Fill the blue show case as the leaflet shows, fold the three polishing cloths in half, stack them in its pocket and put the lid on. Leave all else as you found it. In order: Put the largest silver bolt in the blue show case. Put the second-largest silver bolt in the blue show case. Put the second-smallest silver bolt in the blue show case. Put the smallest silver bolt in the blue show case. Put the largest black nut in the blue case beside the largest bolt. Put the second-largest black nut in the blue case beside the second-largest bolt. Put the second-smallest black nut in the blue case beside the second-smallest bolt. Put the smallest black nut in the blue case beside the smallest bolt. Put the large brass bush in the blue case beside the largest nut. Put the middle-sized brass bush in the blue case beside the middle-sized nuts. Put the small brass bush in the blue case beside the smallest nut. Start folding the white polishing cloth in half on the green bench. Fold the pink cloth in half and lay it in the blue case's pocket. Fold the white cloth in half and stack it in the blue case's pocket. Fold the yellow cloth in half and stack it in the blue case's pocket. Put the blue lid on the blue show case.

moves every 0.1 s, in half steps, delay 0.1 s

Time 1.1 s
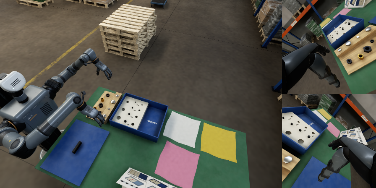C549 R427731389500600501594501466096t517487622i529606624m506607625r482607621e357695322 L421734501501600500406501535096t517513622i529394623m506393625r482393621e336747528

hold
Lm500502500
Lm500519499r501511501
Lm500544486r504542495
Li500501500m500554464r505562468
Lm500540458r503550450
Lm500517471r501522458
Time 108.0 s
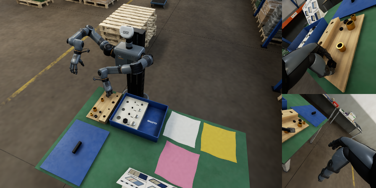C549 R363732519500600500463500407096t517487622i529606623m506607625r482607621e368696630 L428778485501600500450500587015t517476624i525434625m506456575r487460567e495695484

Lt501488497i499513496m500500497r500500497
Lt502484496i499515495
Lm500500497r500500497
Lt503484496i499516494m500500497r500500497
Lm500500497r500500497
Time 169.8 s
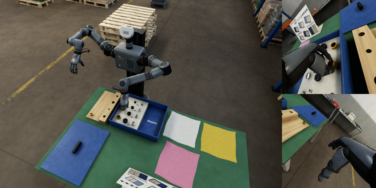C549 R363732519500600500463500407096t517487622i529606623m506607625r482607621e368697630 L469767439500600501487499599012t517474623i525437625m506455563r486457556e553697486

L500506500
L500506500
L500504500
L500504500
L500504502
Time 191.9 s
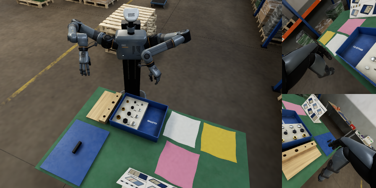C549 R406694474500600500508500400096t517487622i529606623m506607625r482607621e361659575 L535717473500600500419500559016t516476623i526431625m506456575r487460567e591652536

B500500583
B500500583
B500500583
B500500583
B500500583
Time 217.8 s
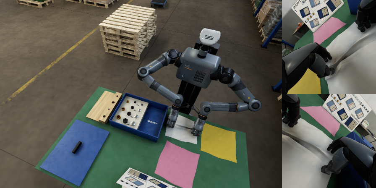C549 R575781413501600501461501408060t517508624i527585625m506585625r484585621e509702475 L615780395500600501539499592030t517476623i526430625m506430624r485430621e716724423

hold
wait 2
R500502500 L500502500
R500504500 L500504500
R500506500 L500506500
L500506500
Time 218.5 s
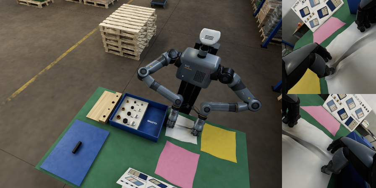C549 R575782413501600501461501408060t517508624i527585625m506585625r484585621e509702475 L615780395500600501539499592030t517476623i526430625m506430624r485430621e716724423

R500504500 L500506500
R500506500 L502506500
R500506500 L502506500
R500506500502500500500
L500508500i500501500
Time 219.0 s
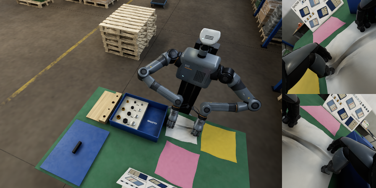C549 R575783413501600500461501408060t517508624i527585625m506585624r484585621e509703475 L615781395499600500539500592030t517476623i526430624m506430624r485430621e716725423

hold
L502506500m500500501
Rt500500499 Lt501500501
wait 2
Rm500501501 L502504502t501501500i500500501r500499500
L502500502t501507499i501494500m500493500r499493500
Rt500500501 L502496502t501515500i501488500m500486500r499488500
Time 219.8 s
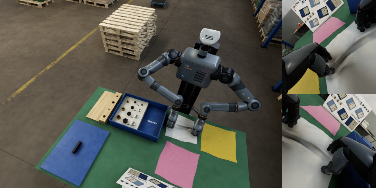C549 R575783413501600501461501408060t517508623i527585625m506585624r484585621e509703475 L615781395499600500539500592030t517476624i526430625m506430625r485430621e716725423

R500504502 L502492500t500517499i501485499m500483499r499488500
L500490500t499509500i501491500m500491500
L500488500t499502500i500497500m500499500
L500490502
R500506502500500500500 L502492504
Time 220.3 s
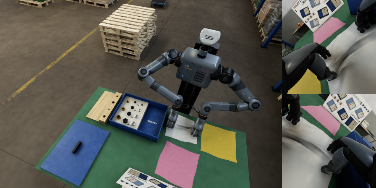C549 R575782413501600501461501408060t517509624i527585625m506585625r484585621e509703475 L615779396500600501539499592061t517492624i527415625m506414625r484416621e716724423

L504494506
L504498508500498500500
R500504500 L502500508
L502502508
L502506506
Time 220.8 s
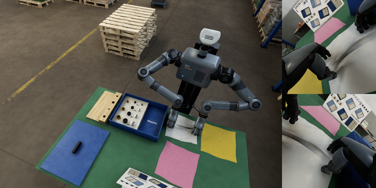C549 R575782413500600500461500408060t517509624i527585625m506585625r484585621e509703475 L616778398500600501538500592059t517491624i527416625m506415625r484416621e717723424

Rt500500499 L502508504
L500510502
L498510500
L498510500
L500510500
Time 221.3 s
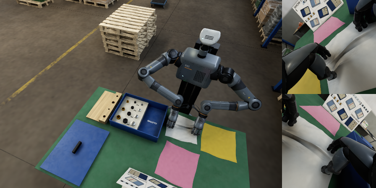C549 R575782413500600500461500408060t517509623i527585625m506585625r484585621e509703475 L617780399500600501538500592059t517491624i527416625m506415625r484416621e717724425

Rm500502501
L500502500
hold
Rm500502500
Lm500501500
L500502500
L500504500
R500504500
R500506500 L500506500
Lm500501500
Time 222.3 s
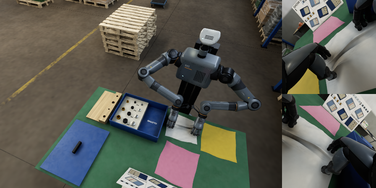C549 R575783413500600500461500408060t517509623i527585625m506585624r484585621e509703475 L616781399499600500538500592059t517491624i527416625m506416625r484416621e717725425

Rt500500501
Lm500501500
hold
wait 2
Rt500492500i501507500m500508501r499506500 Lt500505500i501493500m500494500r499494500
R500504500t500486499i501512499m500514500r499510500 L500506500t500511500i501486500m500487500r499488500
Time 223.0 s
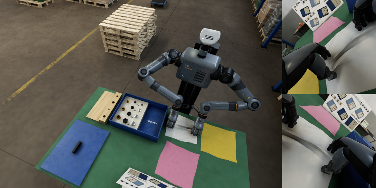C549 R575783413500600500461501408060t517509624i527585625m506585624r484586621e509703475 L616781399499600500538500592059t517491624i527416625m506416624r484416621e717725425

Rt501485499i501513499m500516500 L500506498t500516500i502480499m500479500r499484500
Rt500492499i500504500m500515500 Lt500517498i503475495m500474498r498483499
R498506498t500501500 L498506492i501485496m500473498
Ri500497501 Li500497500m500478497
Li500504502m500487497r500499500
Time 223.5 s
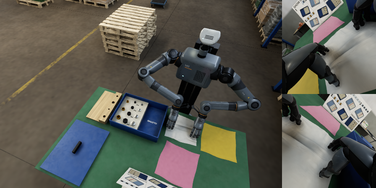C549 R575783413500600500461500408084t517497623i528596625m506598624r483595621e510703475 L616782399499600500538500592096t517512622i530388621m506387623r482394621e717725425

Ri500499500m500505500 L498502496500502500500m500496499
L498502496i500502501m500504501
Rm500504500 L498504498500500500500i500502501m500511503
L498506498m500511503
Rm500503500 Li500502501m500509502
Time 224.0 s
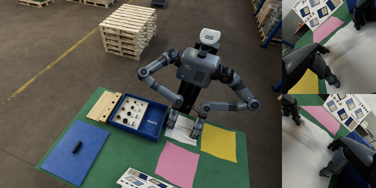C549 R575783413500600500461500408082t517498623i528595625m506597624r483595621e510703475 L616782398499600499539501592096t517514622i529393623m506385623r482393621e717725425

L500506498m500510502
Rm500503500 Lm500510502
Rm500502500 Lt501498501m500510502
L500508500i500499500m500510502
Rm500502501 L500508498m500510502
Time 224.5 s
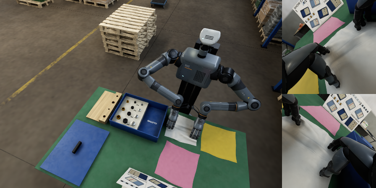C549 R575783413500600500461500408081t517498623i528595625m506597624r483595621e510703475 L616782397499600499539502592096t517514622i529396624m506389624r482393621e717725425

Li500498499m500511502
Rm500501501 L500508500
Lm500511502
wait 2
Rm500501500 L502506504
Lt500499500m500511502
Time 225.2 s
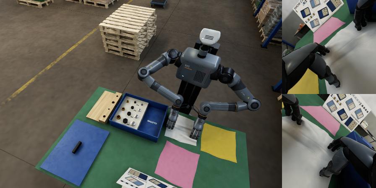C549 R575783413500600500461500408081t517498623i528595625m506596625r483595621e510703475 L616782397499600498539502592096t517513622i529394623m506392624r482393621e716725425

hold
Rm500500501 Lt500501500
R498504500
hold
hold
Lm500508501
hold
Lm500508502
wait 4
Lm500507501
hold
hold
hold
Rm500499500
hold
hold
hold
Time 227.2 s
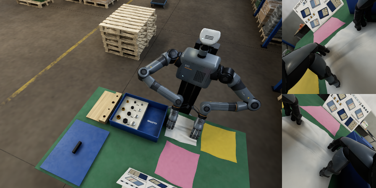C549 R575783413500600500461500408081t517498623i528595625m506595624r483595621e509703475 L616782397499600498539502592096t517513622i529394623m506394625r482393621e717725425

Lm500506501
hold
hold
hold
L500508502
hold
hold
Lm500505501
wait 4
Lm500505501
hold
Lt500492502i499505502r500502500
L500508500t500489502i499510502m500508500r501508500
L500506498m500512500r501511500
L500506496m500501500r500505500
L498506496t500495501i500501500m500502501r500504500
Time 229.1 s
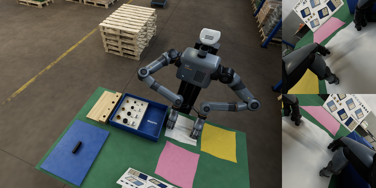C549 R575783413500600500461500408081t517498623i528595625m506595624r483595621e509703475 L615782396499600499539502592090t517506623i528402625m506397624r483401621e716725425

L498506496t500479501i499510501m500507501r500503500
L498506494t501463499i499519501m500512501
Rm500499501 L498506492t502459496i498522501m500514501r500502500
L498508492t502469495i499516499m500512500r500505500
L500508496t502483494i499518496m500516498r501510500
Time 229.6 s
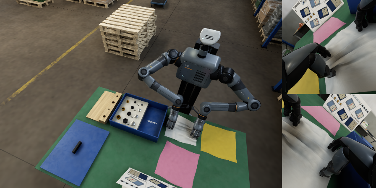C549 R575783413500600500461500408081t517498623i528595625m506596624r483595621e509703475 L615781395499600499539501592047t517475624i527417626m506408625r483406621e716725424

L502506500t500496498i499517496m500517498r501514500
Lt499505501i499510498m500511499r501516500
Lt499509503i500501500r501516500
L500504502t499508503r501512500
Lt499506502i500498501m500503501
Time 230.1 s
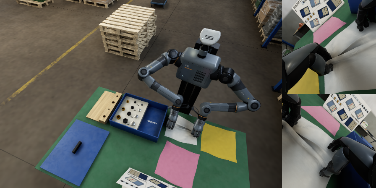C549 R575783413500600500461500408081t517498623i528595625m506595625r483595621e509703475 L615782394499600500539501592019t518465621i525434623m506425624r485426621e716726424

Lt499505501i500498501m500502501
Lr500501500
Lm500503500r500501500
Lt500502501
Rt500499500i500502500m500501500r500501500 Li500499501m500502500
R500506502500500500500t500494500i501507500m500508500r499507500 Lt500508502i501493502m500497501r499493502
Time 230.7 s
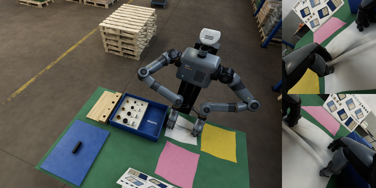C549 R575783413500600500461500408081t517498623i528595625m506595625r483595621e509703475 L615781394499600499539501592028t517472623i525432624m506425624r486434621e716726424

Rt500494500m500509500 Lt500524502i502477503m500482502r498477503
R498506500t500495500m500510500 L500506502500500500500t500537499i503465499m500474501r497471501
Rt500497499m500508499 L500508498t500534496i503466498m500474499r498473499
R498508498t500497499 Lt500519496i503472493m500477497r498481497
Rt500496499 L500506496t500508498i501491497m500478496r499489498
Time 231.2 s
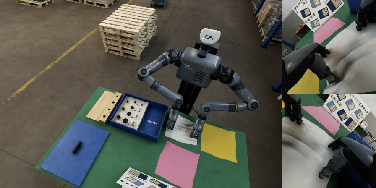C549 R575783413500600499461499408093t517493623i529602625m506603625r482602621e510703475 L615781395499600499539502592092t517509623i529397624m506403625r483400623e716726424

R498506498500500500500 L500506500i500499500m500483497
Li500501500
L500500502m500503501
R498508502m500503500 Lt501500500m500508502
L500502502m500508502
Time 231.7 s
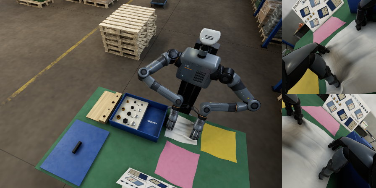C549 R575783413500600499461499408095t517491623i529602625m506603624r482602621e509703475 L615782395499600499539501592096t517513622i529394623m506386623r482393621e716726424

R498506500 L500506502m500506501
Rt501498499 L500508504m500506501
Lm500507501
Rm500502500 Lm500507502
R500508500 L502508504m500507502
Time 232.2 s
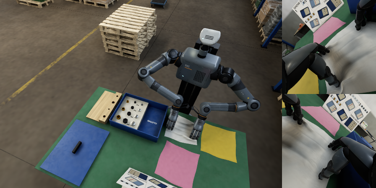C549 R575783413500600499461499408095t517491623i529602625m506603624r482602621e509703475 L615782396499600499539502592096t517512622i529394623m506390623r482393621e716726425

Lm500508502
Rt501500500 L502508506m500509502
hold
Rt501501500 L502510506m500509502
R498506502t501503500 L502510506t501502499
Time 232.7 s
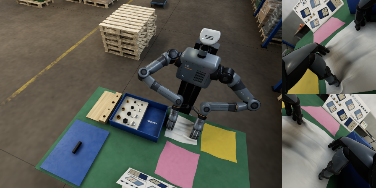C549 R575783413500600498461498408096t517490622i529602625m506603624r482602621e510703475 L615782396499600498539502592096t517512622i529394623m506391624r482393621e716726425

Rt501505501
R498506500t501505501m500501500 L502510506m500509501
Rt501505501 L502508508
Rm500500501 Lt501501500
L502510504t501500500
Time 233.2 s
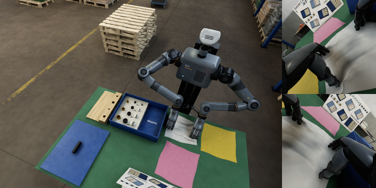C549 R575783413500600499461499408094t517492622i529602625m506604624r482602621e509703475 L615782397499600498539502592096t517512621i529394623m506393624r482393621e716726425

R498508498m500499501 Lt501499500
Lt501499500m500508502
R498506500 Lt501498501
Rm500499500 Lt501498501
Lt501497501
Rm500498500 Lt502496501
hold
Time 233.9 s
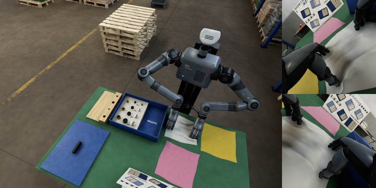C549 R575783413500600499461499408093t517493622i529602625m506603624r482602621e509703475 L615782397499600498539502592096t517512622i529394623m506393625r482393621e716726425

Lm500509502
Rm500497501 Lt501497500
hold
hold
Rm500497501
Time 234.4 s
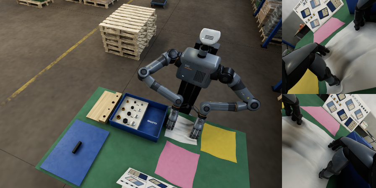C549 R575783413500600499461499408093t517493623i529602625m506603624r482602621e509703475 L615782397499600498539503592096t518509622i529394623m506393625r482393621e716726425

R500508500 Lm500509501
Rm500497501 Lt500498501
hold
Rm500496501
Lt500499500
Lt499499500
hold
Rm500496500
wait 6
Rm500495501
hold
hold
hold
Lt499499500m500508502
hold
hold
hold
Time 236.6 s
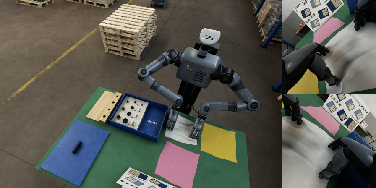C549 R575783413500600498461498408093t517493622i529602625m506603624r482602621e510703475 L615782397499600498539503592096t518509622i529394623m506393625r482393621e716726425

Lt499499500
Rm500495502
Lt499498500
Lt499499500
Rt500503501m500495501
hold
Lm500509501
Rm500495500
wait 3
R500504502 L502506502
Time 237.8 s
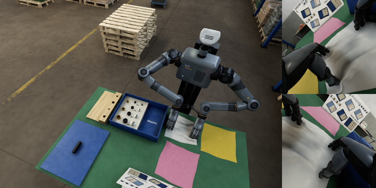C549 R575783413500600498461498408092t517493623i529602625m506602625r482602621e510703475 L615782397499600498539503592096t517509622i529394623m506393624r482393621e716726425

R500500502 L502502502
R498494500 L502496502
R498490500 L502492502t500502500
Rt500498500m500501500 Lt500504500m500503501
Rt500496500m500504499 L500496500m500495499
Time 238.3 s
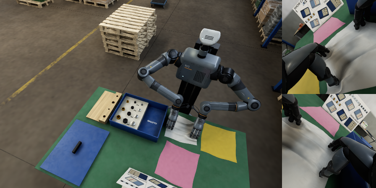C549 R575781413500600499461499408088t517496623i529602625m506597625r482602621e509702475 L616781397499600499539501592096t517510622i529394623m506401626r482393621e717726425

Lm500493499
R500500500m500503500 Lm500493499
hold
hold
hold
hold
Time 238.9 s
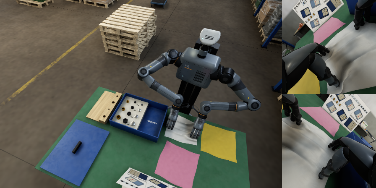C549 R575781413500600499461499408094t517492623i529602625m506602625r482602621e509702475 L616780397499600499539501592096t517512622i529394623m506393625r482393621e717725425

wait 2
R500498500t500503500i500498500m500498500r500499500 L498500498t500492502i499506502m500502500r500502500
R500498498502500498500t500509500i499492500m500493500r501493500 L498498496t500486502i499513502m500508500r501508500
R500498496t500512500i499488500m500489500r501489500 L498498496502500500500t500483501i498516501m500512500r501511500
R498498496502500500500t499511500i499489500m500489500r501489500 L498498496t500487500i499512500m500512500r501511500
R498498496502500500500t499512500i499489500m500488500r501489500 L498496494t500489500i499510500m500512500r501511500
R498496498t500513500i499489500m500488500r501489500 L498496494502500498500t500488500i499511500m500512500r501511500
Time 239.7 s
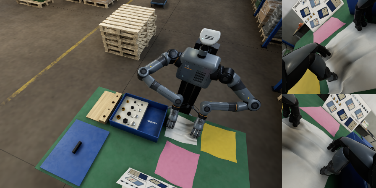C549 R575781412501600500461501408070t517504624i527589625m506592625r483591621e509702475 L615780396499600500539500592071t517495624i527411625m506405625r483404621e716725424

R500496498502500498500t500512500i499489500m500488500r501489500 L498498494t500487500i499511500m500512500r501511500
R498498496t500505500i499494500r501492500 L496498496t500495500i499510500m500512500r501511500
R498498496502500500500t501508499i500495499m500497499r501493500 L496496496t500498500i500505500m500511500r501512500
R500498498502500500500t500499500i500497500m500498500r500498500 L498496496502500500500t500498500i500503500m500505500r500505500
R500498498502500498500t500502500i500497500m500496500r500497500 L498498496m500504500r500505500
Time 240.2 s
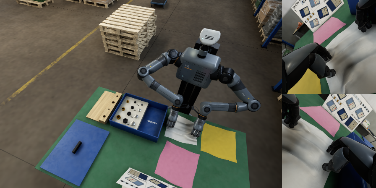C549 R574780411501600502461503408041t517518624i526576625m506577625r485576621e509701475 L614779395500600501539499592041t517482624i526426625m506424625r485423621e715725423

R498498496502500498500t501513498i499492499m500495499 L498498496502500500500t500501500i500502500m500501500
R498498496504500500500t500501500i500499500m500498500 L498496496t500495499i500505499m500503499
R498498496504500500500t500507499i500496500m500497500 L498496494502500498500t500498500i500501500m500501500
R498500496502500498500t499495501i500503501m500500501 L498498494i500499500
R498500496502500498500i500502500 L498500494502500500500
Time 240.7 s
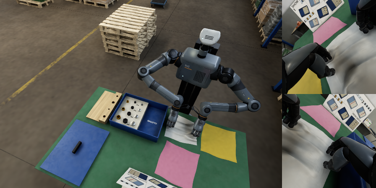C549 R574780411502600505461506408030t517525623i526570625m506572624r485573621e509700474 L614778394501600503539497592033t517478623i526430624m506428624r485427621e714725422

R498502496504500498500m500501500 L498500494502500500500
L498500494502500498500
R500504498 L498502496504500498500
R500504498 L498502496
R500504500502500500500 L498504496
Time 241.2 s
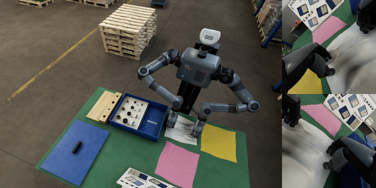C549 R574780410504600507461508408035t516522624i526572625m506572625r485573621e509701474 L613778392502600506539494592035t517479624i526428625m506428625r485427621e713725421

R500504500 L498504498502500500500
R500504500 L500506498
R500504500 L500506498
R500504500 L500506500
R500504502 L500504502
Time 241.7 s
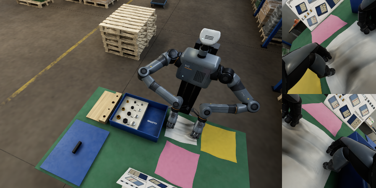C549 R574781409504600508461509408035t516522624i526572625m506572625r485573621e510701474 L613780391502600507539493592035t517479624i526428625m506428625r485427621e713726421

hold
R500500500 L500502500
hold
hold
hold
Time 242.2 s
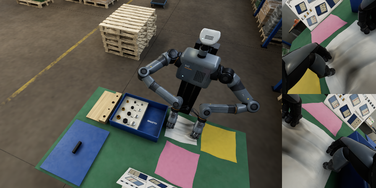C549 R574782410504600508461509408035t516522624i526572625m506572625r485573621e510701474 L613781391502600507539493592035t517479624i526428625m506428625r485427621e713726421

hold
R500502500 L500502502
R500504500 L500504502
R500506502 L500504500
R500506502 L500506500
L500506500500500498500m500499500
hold
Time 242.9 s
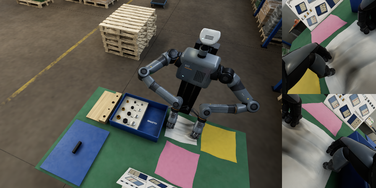C549 R574782409504600507461508408035t516522624i526572625m506572625r485573621e510702474 L613781391502600507539493592035t517479624i526428625m506428625r485427621e713726421

Li500499500
hold
L502506502
hold
Rm500501500 Lm500499500
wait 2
R502506504 L502506502
R502506506i500501501 L504506506i500500501
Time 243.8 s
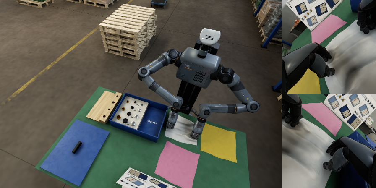C549 R574782409503600507461508408035t516521624i526572624m506573624r485573621e510702474 L613781391502600506539494592035t517479624i526427624m506427624r485427621e713726421

R504504510 L504504508
R504506512 L504506510
R504506510i500498500 L504506510
R504506510i500496499 L504506512i500504499m500501500
R506506512m500499500 L506506512i499506499
